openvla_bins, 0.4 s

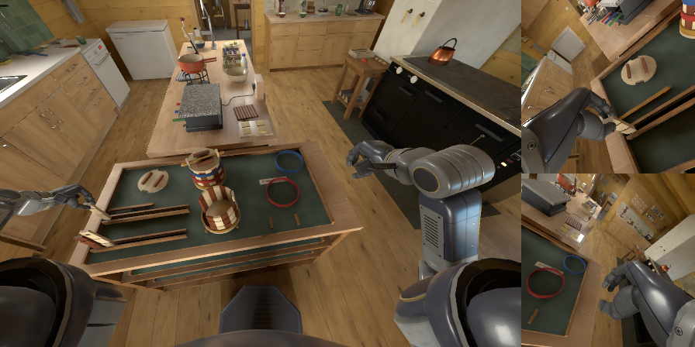R 270 -14 501, 0 44 90, 1 -90 44, 23, tips 15 28 124, 24 66 125, 7 66 125, -10 40 66, -22 39 59. L -676 122 682, 0 62 78, 15 77 -62, 4, tips 15 -36 125, 24 -55 126, 6 -57 125, -10 -40 61, -21 -40 55. Base. Head 0 52. Camera 772, 0 -62 -78

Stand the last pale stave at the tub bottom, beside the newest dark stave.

128 128 128 128 128 128 60 128 128 128 128 128 128 128 128 128 128 128 128 128 128 128 190 121 108 128 148 152 0 128 128 128 128 128 128 128 128 128 128 127 126 127 128 126 128 128 128 128 128
